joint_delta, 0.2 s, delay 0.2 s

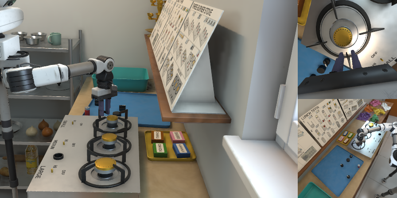R joints 72 103 -83 118 -75 90 -89, 651 -82 112, 0 0 -100, -70 -72 0, 23. Torso joints 580. Base. Camera 767 -1458 667, 5 94 -33, 100 -4 5

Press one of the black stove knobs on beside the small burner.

R501514524490523516496501
